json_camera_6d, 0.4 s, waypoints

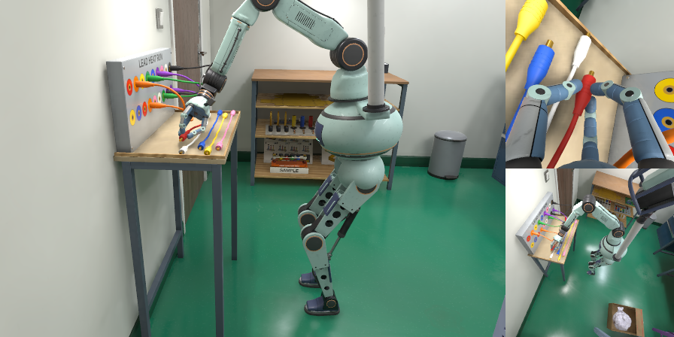R -241 -126 1358, -39 82 -42, -91 -42 1, 15, tips 0 -20 146, 9 4 144, -14 9 146. Base. Camera 1245, 1 -93 -36
{"arm": {"position": [-0.241, -0.126, 1.358], "rotation": [0.172, -0.380, -0.909, -0.906, -0.424, 0.005], "gripper": 0.015, "thumb": [0.000, -0.020, 0.146], "index": [0.009, 0.004, 0.144], "middle": [-0.014, 0.009, 0.146]}, "base": [0.000, 0.000, 0.000]}

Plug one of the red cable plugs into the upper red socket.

{"arm": {"position": [-0.197, -0.139, 1.339], "rotation": [0.177, -0.376, -0.910, -0.909, -0.416, -0.005], "gripper": 0.000, "thumb": [0.000, 0.003, 0.134], "index": [-0.014, -0.008, 0.126], "middle": [0.013, -0.008, 0.126]}, "base": [0.000, 0.000, 0.000]}
